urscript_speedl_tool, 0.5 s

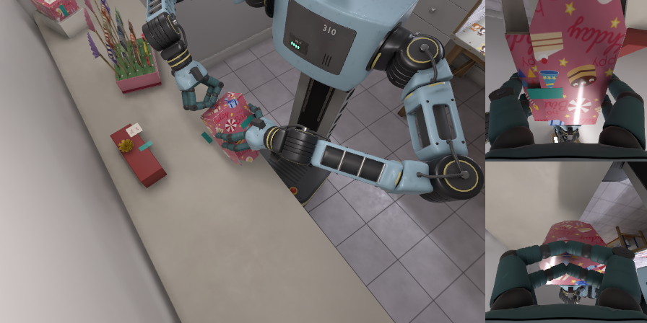R -102 606 459, 44 80 -40, 66 0 75, 0, tips 19 -6 109, 19 7 108, -19 7 109, -19 -6 109. L -27 627 410, -64 50 58, -67 0 -74, 111, tips 19 61 130, 19 -67 130, -19 -66 131, -19 61 131. Base. Camera 1680, -2 90 43, 100 2 0

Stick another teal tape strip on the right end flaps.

speedl(in_tool([0.000, 0.000, 0.000, 0.00, 0.00, 0.00]), a=5) # right
rq_move(255) # right
set_thumb([0.000, 0.000, 0.000]) # right
set_index([0.000, 0.000, 0.000]) # right
set_middle([0.000, 0.003, -0.001]) # right
set_ring([0.000, -0.003, 0.000]) # right
speedl(in_tool([0.000, 0.000, 0.000, 0.00, 0.00, 0.00]), a=5) # left
rq_move(35) # left
set_thumb([0.000, 0.000, 0.000]) # left
set_index([0.000, 0.000, 0.000]) # left
set_middle([0.000, 0.000, 0.000]) # left
set_ring([0.000, 0.000, 0.000]) # left
set_base([0.000, 0.000, 0.000])
